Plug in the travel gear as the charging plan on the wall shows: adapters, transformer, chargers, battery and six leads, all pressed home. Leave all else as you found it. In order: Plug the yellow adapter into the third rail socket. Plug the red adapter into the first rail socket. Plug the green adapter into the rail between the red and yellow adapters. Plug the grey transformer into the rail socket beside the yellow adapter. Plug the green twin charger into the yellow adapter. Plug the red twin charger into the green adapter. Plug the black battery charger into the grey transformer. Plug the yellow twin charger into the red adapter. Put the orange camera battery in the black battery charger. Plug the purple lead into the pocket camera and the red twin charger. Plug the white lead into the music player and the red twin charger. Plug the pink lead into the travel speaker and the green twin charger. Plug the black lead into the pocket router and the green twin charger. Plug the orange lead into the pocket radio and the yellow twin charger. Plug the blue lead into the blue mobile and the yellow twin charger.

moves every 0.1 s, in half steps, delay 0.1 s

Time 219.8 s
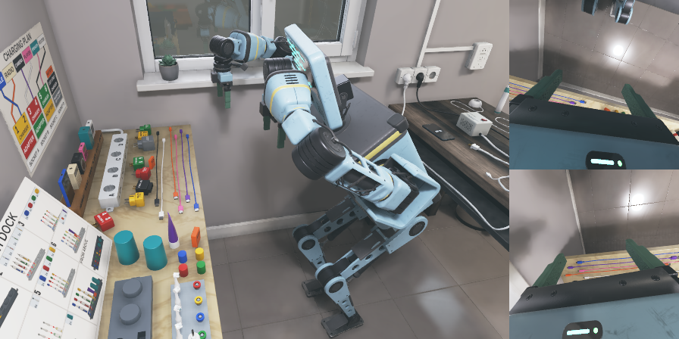C535 R470645575500600500532500405110e529608622 L517636488500600500532500405110e538606418

hold
R500496500 L500496500
R502488501e503488499 L502488501e492504503
R502478501e504474500 L502478501e487502505
R500470500e505462498 L502470501e490492506
R500462500e506456496 L502462501e494482508
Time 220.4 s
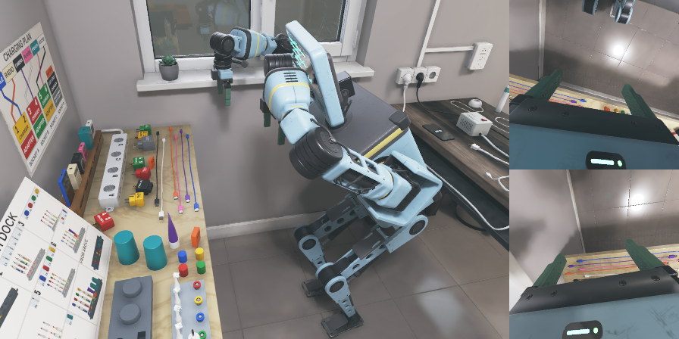C535 R471640575500600500532500405110e529603621 L517631488500600500532500405110e536606419

R500452500e507452495 L500454500499500502500e496476509
R500446500499500502500e507450495 L500448500e497472510
R500452500e506452496 L500452500e500470509
R500458500e504454495 L500456500e501468507
R500458500e504456495 L500458500e502468505
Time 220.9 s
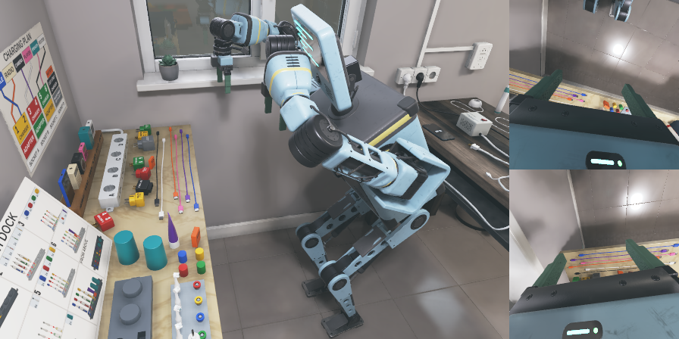C535 R471627575499600500532500405110e531590620 L518618488499600500532500405110e536598421

R500460500e504458497 L500462500e502470505
R500464500e504460497 L500464500e501470503
R500460500e502458496 L500460500e503466504
R500460500e502458496 L500460500e503464504
R501458498e504456497 L500458500e505462504
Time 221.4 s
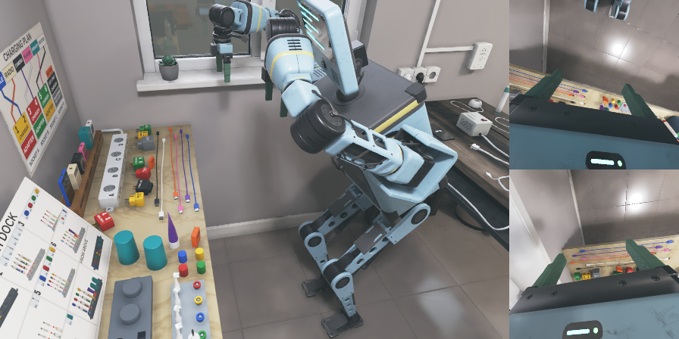C535 R471616575499600500532500405110e532578619 L518607488499600500532500405110e537589422

R500456500e504456497 L500456500e505460503
R500456500e504454497 L500454500e507456503
R500456500e504454497 L499456502e508456502
R500458500e504454497 L500458500e508456502
R500456500e506452496 L500456500e508456502
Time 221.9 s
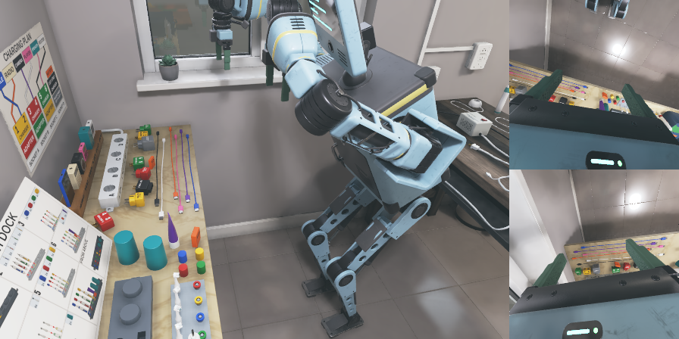C535 R471603575499600500532500405110e533566618 L518594488499600500532500405110e539577423

R500458500e506452496 L500458500e508458502
R500458500e505454498 L500460500e508458502
R500458500e505454498 L500458500e508458502
R500458500e505452498 L500458500e510458503
R500462500e504452497 L500462500e510460503
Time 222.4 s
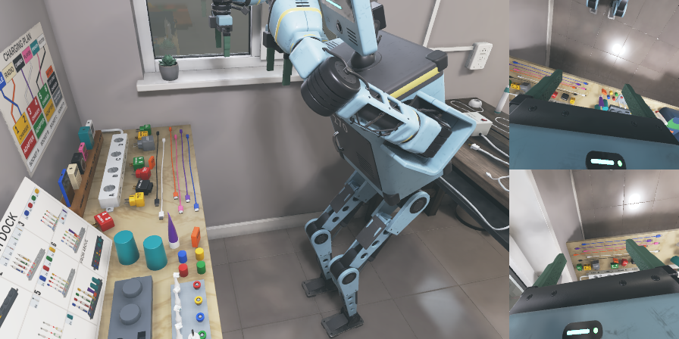C535 R471593575499600500532500405110e534553617 L518584488499600500532500405110e541566424

R498468499e504452497 L500468500e509464500
R498480499e502460496 L498480499e507472499
R496494498501500498500e499478497 L496492498e505486498
L496500498501500498500
R498500499
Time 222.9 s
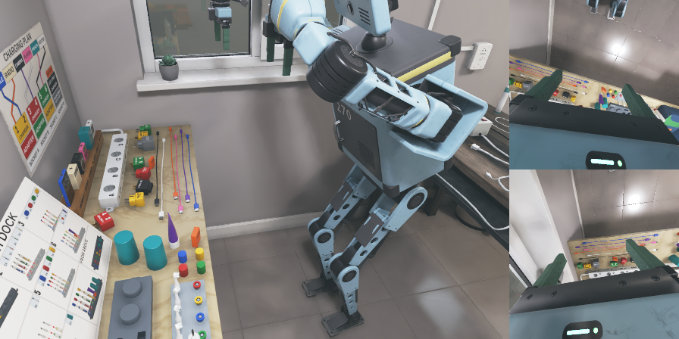C535 R470589575500600500532500405110e534545616 L517579487500600500532500405110e542560424

hold
L502496501
L502498501
B502501500
B508503498
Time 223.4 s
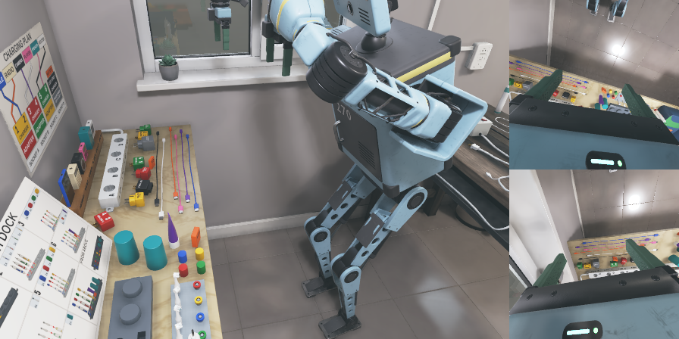C535 R470588575500600500532500405110e534545616 L517579488500600500532500405110e542560424

B519508496
B530513493
B540517491
B549520490
B555523489
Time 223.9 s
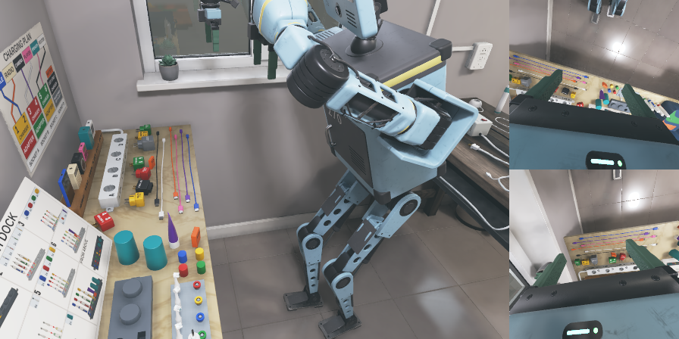C535 R456588564500600500529500404110e522545606 L500579476500600500529500404110e526560413

B558524488
B560524487
B559524487
B556523488
B552521489
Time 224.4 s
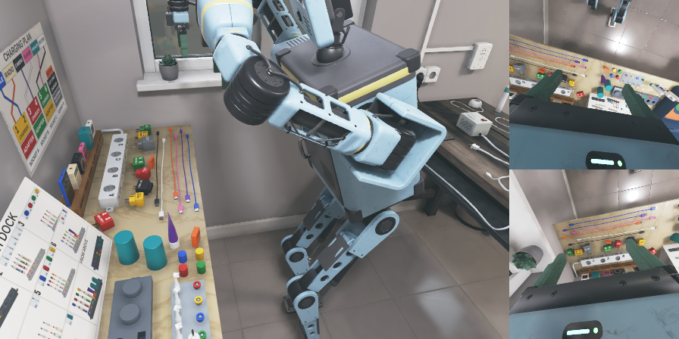C535 R434588550500600500525500403110e501545587 L474579460500600500525500403110e495560395

B545518490
B535515492
B525511495
B515507497
hold
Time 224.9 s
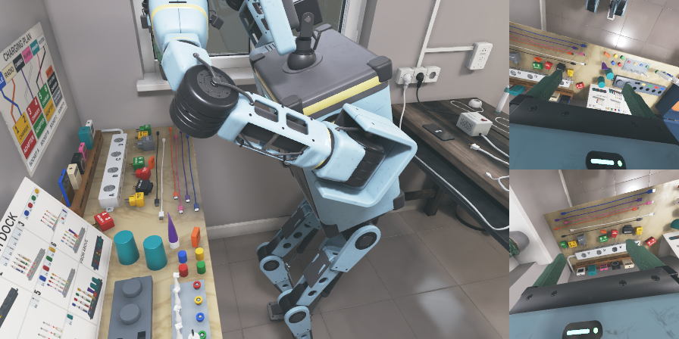C535 R421588542500600500523500403110e489545577 L458579450500600501523501403110e478560385

hold
hold
hold
hold
R486498515507498508500 B500500500
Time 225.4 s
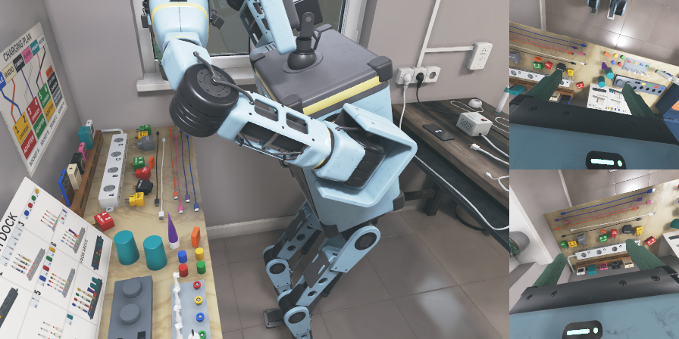C535 R421588543499600501523501403110e489545577 L459579451500600500522500403110e478560385

R474494541515494519500
R456488572527490535500
R436482596541486549500
R423470609552480558500
R418456614562474565500
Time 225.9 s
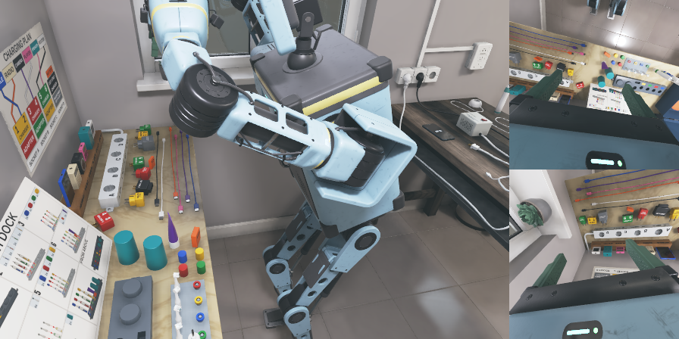C535 R408584563465589527526537411110e495547583 L459579451500600500522500403110e478560385

R425440599566468565500
R435428580569462560500
R446420552573458555500
R456418523579454553500
R468422489583450549500
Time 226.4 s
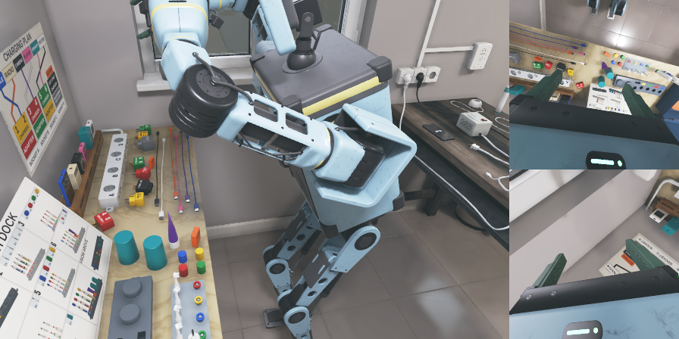C535 R391565581415530544513592464110e504559594 L459579451500600500522500403110e478560385

R481432456587450544500e523566535
R496450425590450539500e520560527
R509470398592448535500e518556522
R519494378593448534500e511554519
R527516362594450534500e500548513
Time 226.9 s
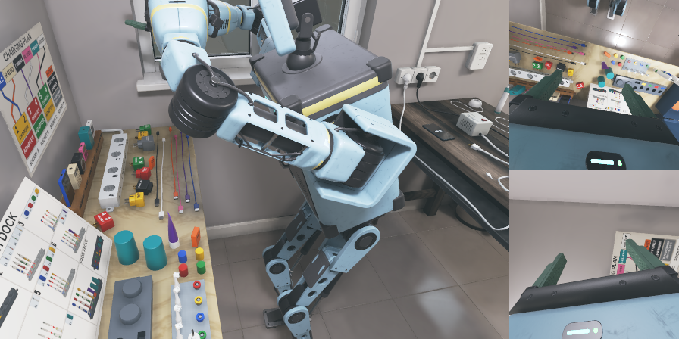C535 R391554560403475499477587543110e509574601 L459579451500600500522500403110e478560385

R534542352593454532500e490548511
R539566350593456529500
R544580353590458530500
R545594360585460530500
R533574398563470521500
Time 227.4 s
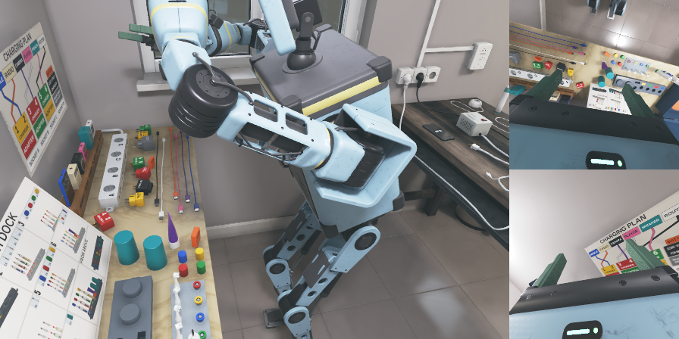C535 R403574518426478437433514573110e503588603 L459579451500600500522500403110e478560385

R515536451529486509500
Re495496497
hold
Re499484497
Re501482498
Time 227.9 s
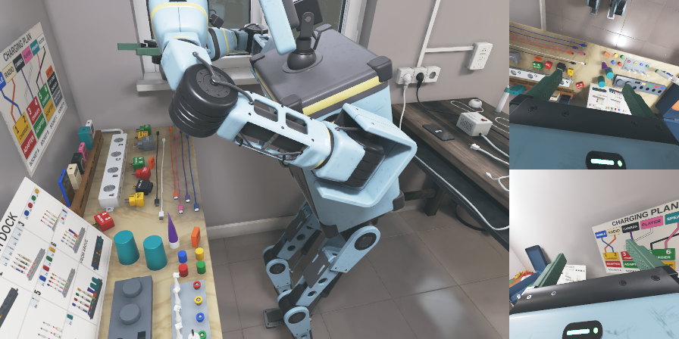C535 R404576515428480433431508572110e501589602 L459579451500600500522500403110e478560385

Re503480499
R502502496502498501460e503480499
R509520478514494507460
R515544454530488512460
R519554442535484515464
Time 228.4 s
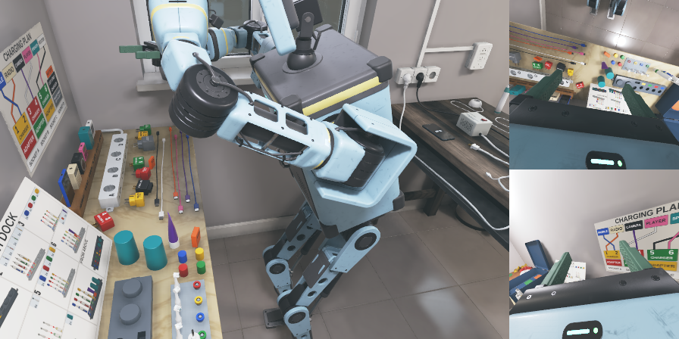C535 R405580510432485428427497569074e499590602 L459579451500600500522500403110e478560385

R521556443537482516500e466626488
R526578433549478522500e457638470
R533608414568470530500
R535628399577464537500
R533638405581462539500
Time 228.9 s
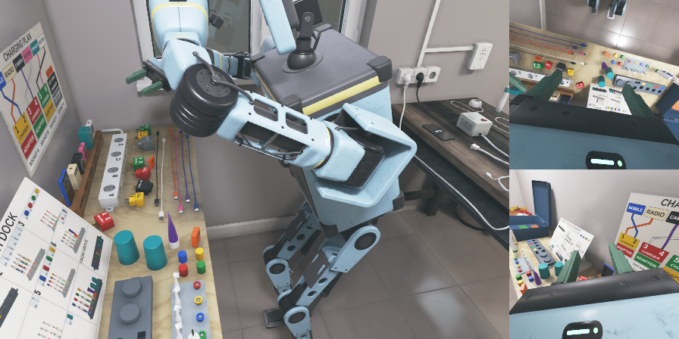C535 R413605489451514414422449536053e487621593 L459579451500600500522500403110e478560385

R529640416584462543500
R525642425586460544500
R516638439587458544500
R510630452588458547500
R501618465587458549500
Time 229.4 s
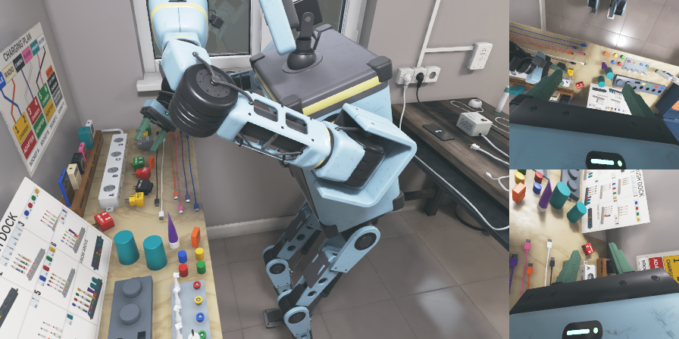C535 R418643469465562430454423455053e469631575 L459579451500600500522500403110e478560385

R493606477589458550500
R484590492590460548500
R478570505588462547500
R472550513583466544500e452472439
R472534517575472538500e459470447
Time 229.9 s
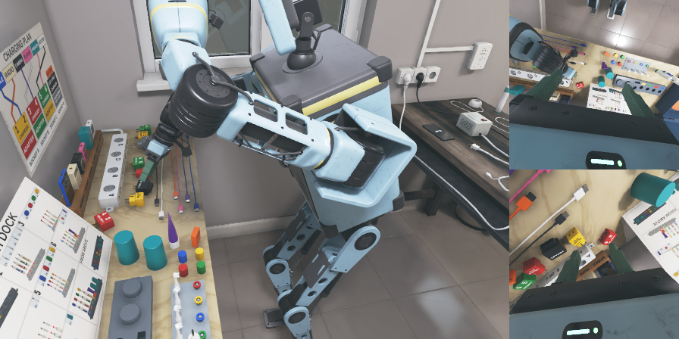C535 R414665467447582477507477403053e455630556 L459579451500600500522500403110e478560385

R477520516557480530500e473480460
R486512511537486520500
R492506507520492510500
R496502503
hold
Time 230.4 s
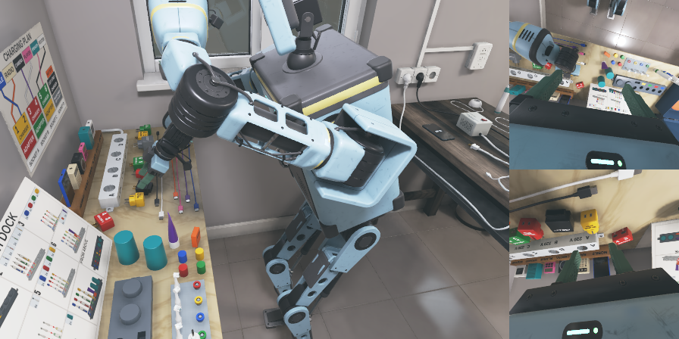C535 R410668469435576495520511403053e451626549 L459579451500600500522500403110e478560385

hold
R497510501
R495522502
R491540505500498500500
R487552505500496500500
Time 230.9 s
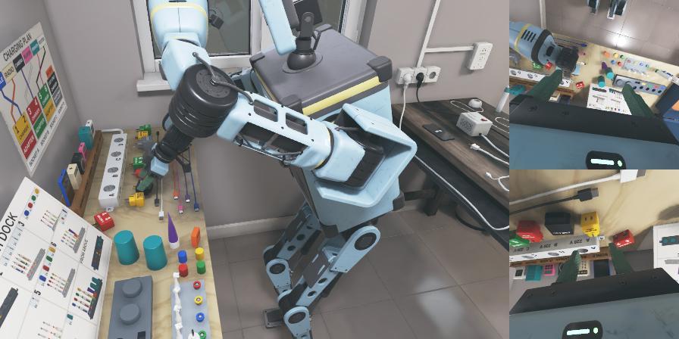C535 R408673470436576495520511403053e452628550 L459579451500600500522500403110e478560385

R486558506500496500500
R487558505499496502500
R488550503497496501500
R490544502498496499500
R493534501500498500500
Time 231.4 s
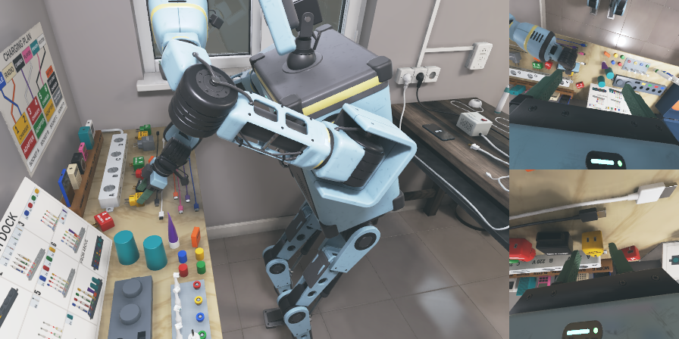C535 R405688471436576492524510403053e454633551 L459579451500600500522500403110e478560385

R496526498
R498516499
R498510499
hold
R500504500
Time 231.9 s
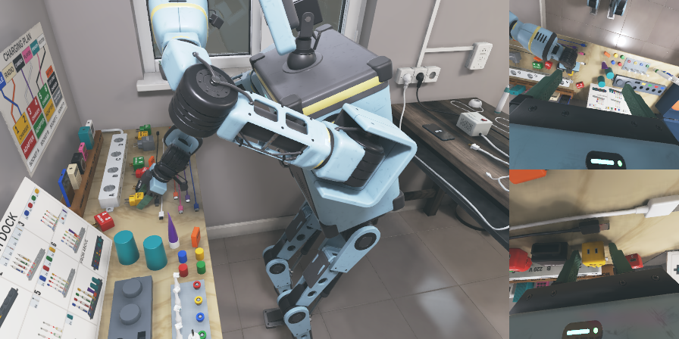C535 R404691471436576492524511404053e455634550 L459579451500600500522500403110e478560385

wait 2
R500504500500500500460
R500504500498500499460
R500502500498500499460
R499500502500500500490
R500496500500500500490
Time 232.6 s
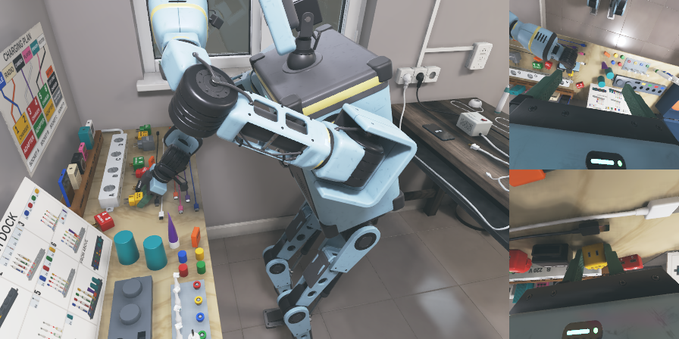C535 R404691471436576492524510403036e455635550 L459579451500600500522500403110e478560385

R504486502500500500490
R506468501
R510454503498502499500
R508446511491510500500
R503444521480522499500
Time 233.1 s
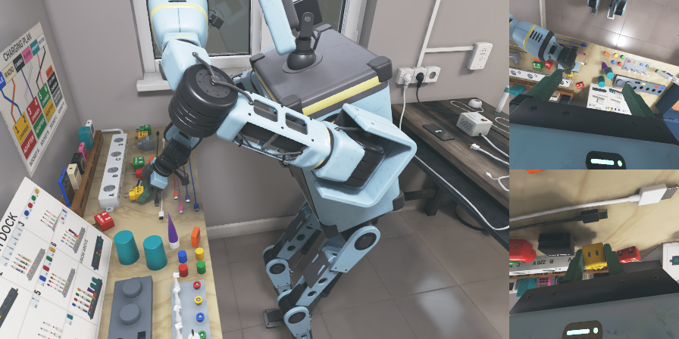C535 R406682472436576492521507402036e454631553 L459579451500600500522500403110e478560385

R493450532468536498500
R483462545454550498500
R476474555445562498500
R469482559439568497500
R465488559436568496500
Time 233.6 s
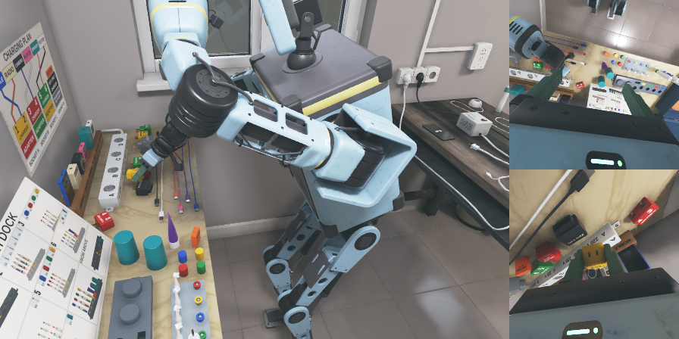C535 R401673484434574490473464410036e461632564 L459579451500600500522500403110e478560385

R461492561433568496500
R460492560433570496500
R461492559434570495500
R459494558432568494500
R456496559432566494500
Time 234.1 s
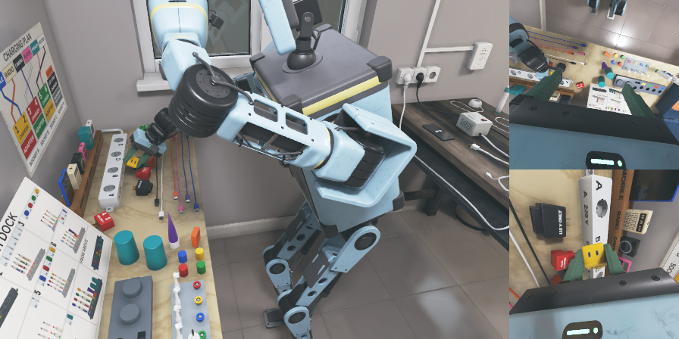C535 R389671502431571487430429488036e470636573 L459579451500600500522500403110e478560385

R456496559432566494500
R457496557430566493500
R456498554430566493500
R453498555430566493500
R453500555431562491500
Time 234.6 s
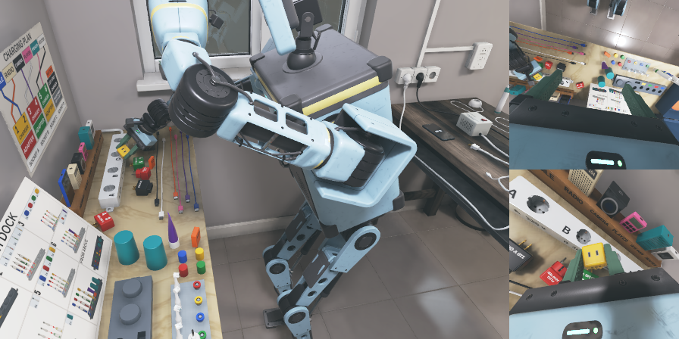C535 R378670516428567485441451564036e476641575 L459579451500600500522500403110e478560385

R452504554431560491500
R451506552439554493500
R454508549452542493500
R461506539467528495500
R471504528483516498500
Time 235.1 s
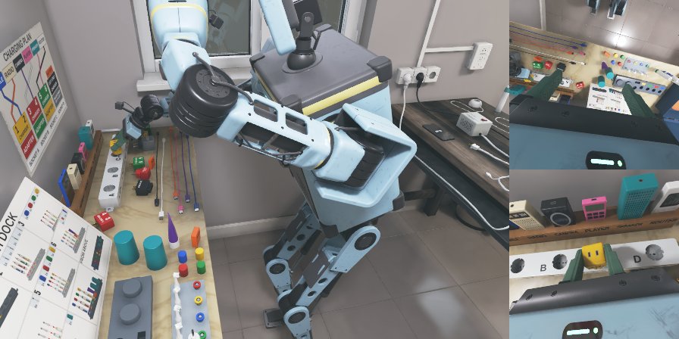C535 R365671529426565482475497597036e476645570 L459579451500600500522500403110e478560385

R482504518494506499500
R492500507497502501500
hold
hold
R500500500
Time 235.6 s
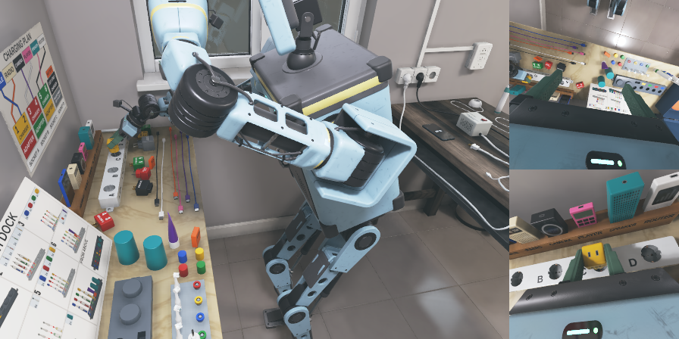C535 R363672531425564483478501597036e476646570 L459579451500600500522500403110e478560385

R500504500
R502506501502500501500
R504510502
R504510502501500503500
R501510503
R501510503499502502500
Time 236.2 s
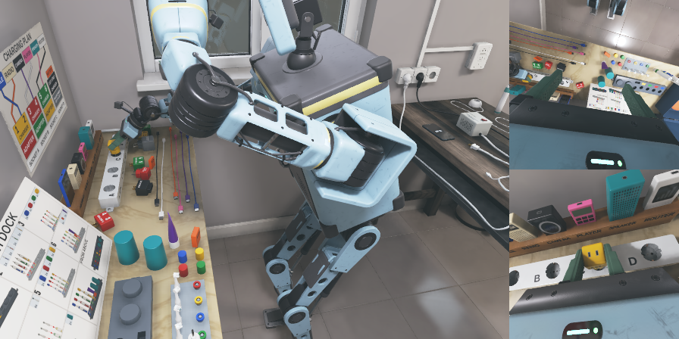C535 R364674532424563483478499597036e477646570 L459579451500600500522500403110e478560385

R502512501
R500512500
R500512500
R500512500
R500512500
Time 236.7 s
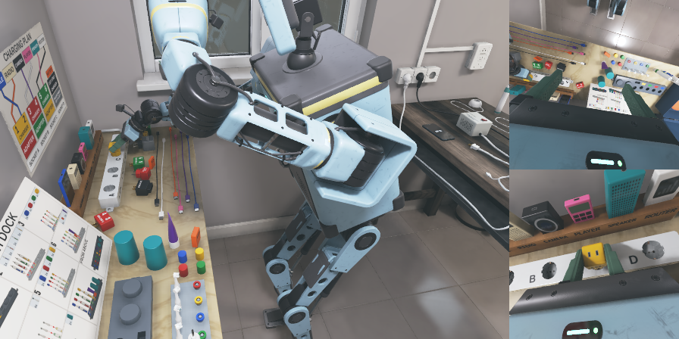C535 R364677532424563484479500598036e478648569 L459579451500600500522500403110e478560385

R502514501
R502518501
R500522500
R500522500
R502518501
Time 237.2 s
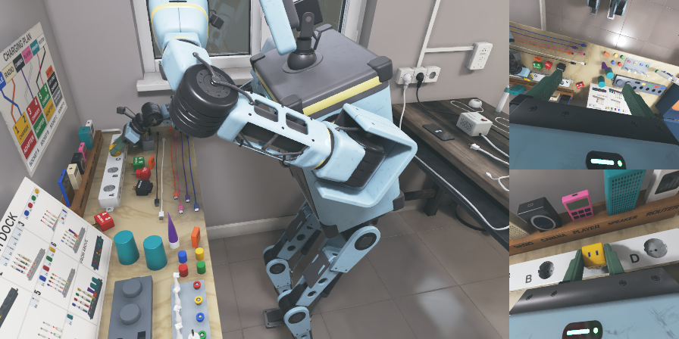C535 R364679532424562484479500598036e478648569 L459579451500600500522500403110e478560385

R502524501
R500528500
R500532500
R500536500
R500540500
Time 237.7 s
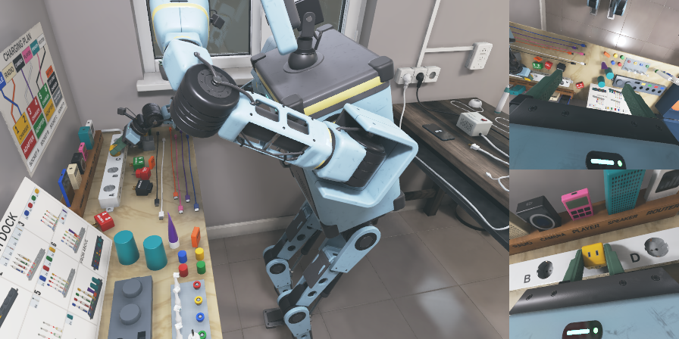C535 R364680532423562484479500598036e478649568 L460579451500600500522500403110e478560385

R500540500
R500542500
R500546500
R500550500
R500552500
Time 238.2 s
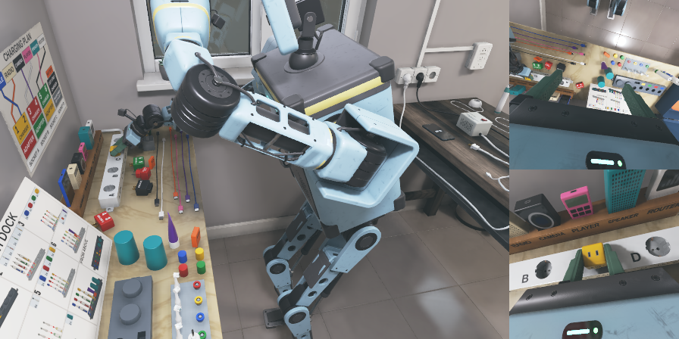C535 R364680532422561483478499598036e479649568 L460579451500600501522501403110e478560385

R497506501500500496500 L492502503
hold
hold
hold
hold
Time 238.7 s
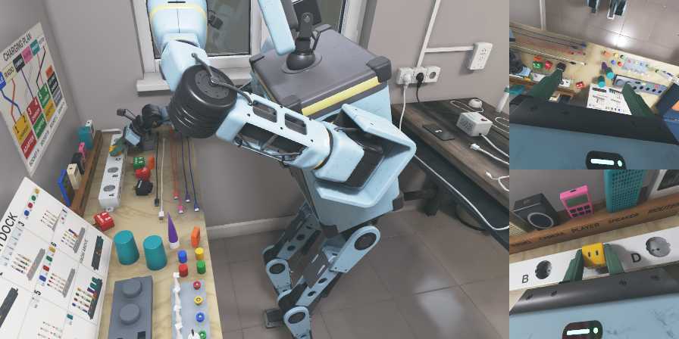C535 R363680532423562483478500598036e478649568 L459579451500600500522500403110e478560385

hold
R502506501502500496513
hold
hold
R501500498
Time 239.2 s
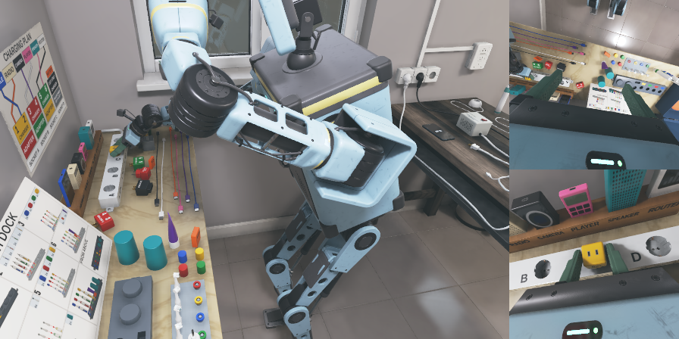C535 R364681532424563484478499598049e478649568 L459579451500600500522500403110e478560385

hold
hold
R502498501
R504494502
R508486502502498501500
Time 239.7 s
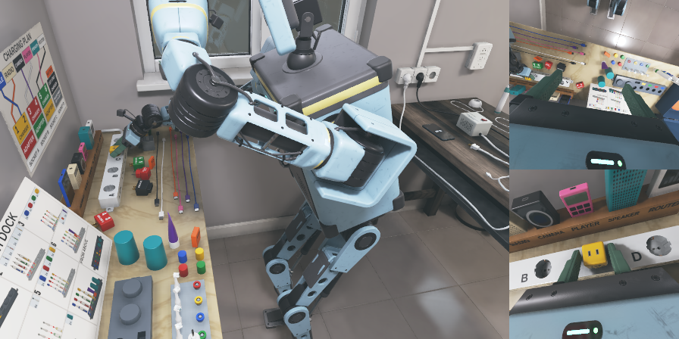C535 R364680532424563484478499598049e478649569 L459579451500600500522500403110e478560385

R514478502504496500500
R521472503515488501500
R528470502530476503500
R533472500545464504500
R534478499558454504500
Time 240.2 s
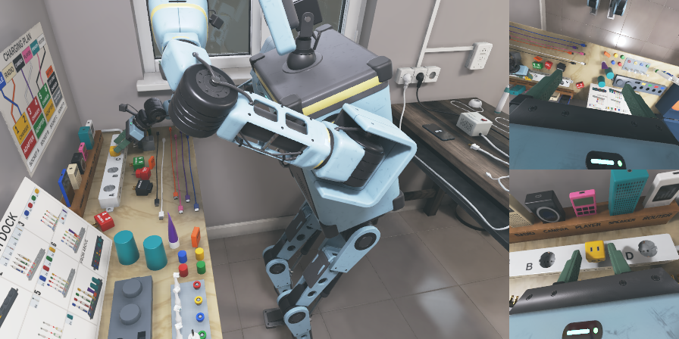C535 R369674533425564484466483592049e480643576 L459579451500600500522500403110e478560385

R534484499566446505500
R537488498571442505500
R537488498572440503500
R538490499571440501500
R538490500569440500500
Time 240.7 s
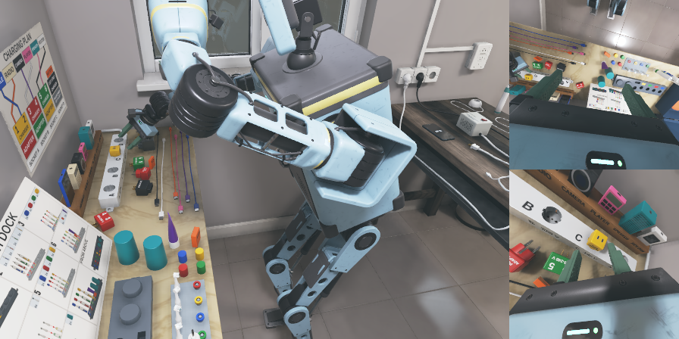C535 R379669532428569490433436537049e481630585 L459579451500600500522500403110e478560385

R537490498569438500500
R537490498569436500504
R537490498567436499500
R538490500568434497500
R538490500567434495500
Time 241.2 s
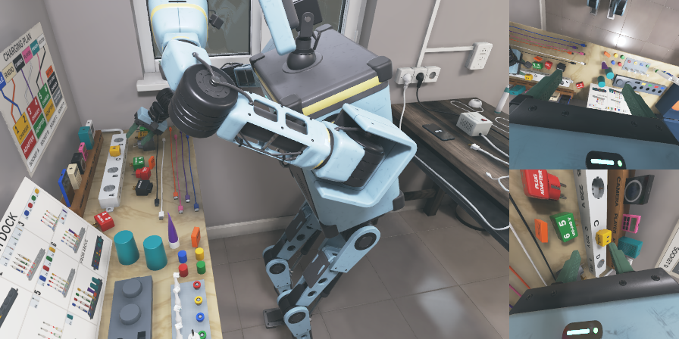C535 R389666532432573496437439452053e481621590 L459579451500600500522500403110e478560385

R538490499565434494500
R539492497565434494500
R539494497559440493500
R537492498547450494500
R532494498536462495500
